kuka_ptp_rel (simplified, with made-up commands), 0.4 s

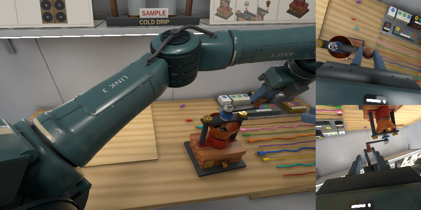R joints 82 54 -76 99 -57 38 -39, 546 -98 1025, 36 86 -37, -92 39 1, 40. L joints 105 -5 -95 51 -103 100 99, 596 13 1010, 33 34 -88, 73 -69 0, 30. Torso joints 310. Base. Head 35 35. Camera 101 50 1255, 67 46 -58, 57 -82 0

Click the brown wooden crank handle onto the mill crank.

R: PTP_REL {A1 0.00, A2 -0.12, A3 -0.01, A4 -0.18, A5 0.02, A6 0.07, A7 -0.04}
L: PTP_REL {A1 -0.77, A2 0.25, A3 -0.35, A4 0.69, A5 -0.28, A6 -0.56, A7 0.66}
L: GRIP(0.0)
